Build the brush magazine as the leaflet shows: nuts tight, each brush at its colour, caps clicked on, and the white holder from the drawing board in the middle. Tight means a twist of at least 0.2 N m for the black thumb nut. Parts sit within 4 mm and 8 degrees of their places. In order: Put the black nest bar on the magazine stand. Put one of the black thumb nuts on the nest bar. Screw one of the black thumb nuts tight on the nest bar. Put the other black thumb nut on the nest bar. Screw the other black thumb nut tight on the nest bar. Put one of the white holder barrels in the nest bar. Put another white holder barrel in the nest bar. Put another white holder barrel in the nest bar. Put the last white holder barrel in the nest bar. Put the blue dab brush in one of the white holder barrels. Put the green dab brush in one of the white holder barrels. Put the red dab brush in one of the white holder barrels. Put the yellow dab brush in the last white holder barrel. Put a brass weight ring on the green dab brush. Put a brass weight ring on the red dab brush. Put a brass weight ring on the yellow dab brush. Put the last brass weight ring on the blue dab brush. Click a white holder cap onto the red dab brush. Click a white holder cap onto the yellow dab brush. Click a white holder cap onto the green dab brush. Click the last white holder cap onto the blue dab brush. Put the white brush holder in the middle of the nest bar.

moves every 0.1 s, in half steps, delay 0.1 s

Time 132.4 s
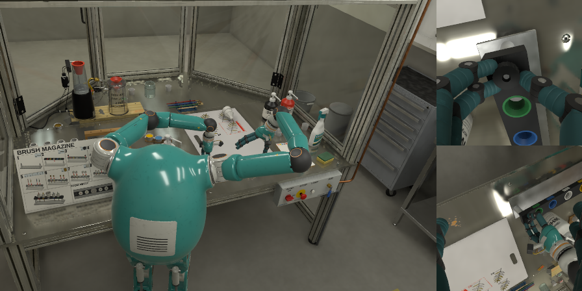C535 R569746594459591506410461483126t500425646i512574647m488574647e601698516 L519802633500600500518500402020t500519644i512480645m488484645e447735619

Lt500508501i500493501m500489501
Lt500508501i500492501m500489501
L501502502i500493501m500491501
Lt500501500
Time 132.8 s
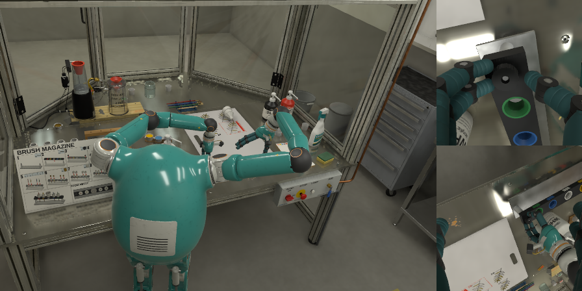C535 R569746594459591506410461483126t500425646i512574647m488574647e601698516 L520801633500600500517500401035t500527645i512474646m488475646e447735619

Lt500499500i500496501
Lm500497501
Li500497502m500501501
Lm500504500
